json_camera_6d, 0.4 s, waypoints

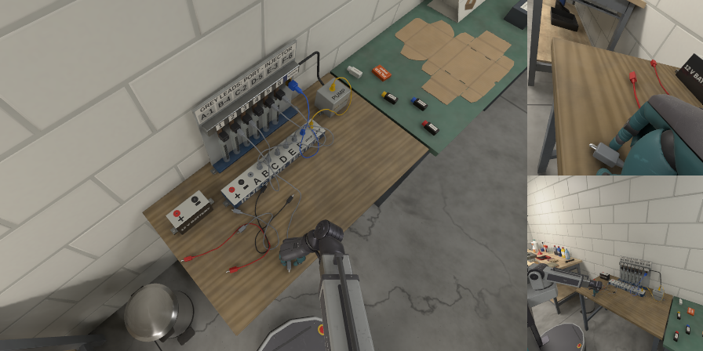R 94 314 1127, 2 60 80, -100 3 0, 9, tips 15 28 122, 15 67 123, 6 36 87, -9 31 78, -18 32 71. Base. Camera 1949, -2 -43 -90
{"arm": {"position": [0.094, 0.314, 1.127], "rotation": [0.021, 0.800, -0.600, -1.000, 0.026, 0.001], "gripper": 0.009, "thumb": [0.015, 0.028, 0.122], "index": [0.015, 0.067, 0.123], "middle": [0.006, 0.036, 0.087], "ring": [-0.009, 0.031, 0.078], "little": [-0.018, 0.032, 0.071]}, "base": [0.000, 0.000, 0.000]}

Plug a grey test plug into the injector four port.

{"arm": {"position": [0.094, 0.314, 1.127], "rotation": [0.021, 0.799, -0.601, -1.000, 0.026, -0.001], "gripper": 0.002, "thumb": [0.015, 0.033, 0.122], "index": [0.015, 0.062, 0.122], "middle": [0.006, 0.036, 0.086], "ring": [-0.009, 0.031, 0.078], "little": [-0.017, 0.032, 0.071]}, "base": [0.000, 0.000, 0.000]}
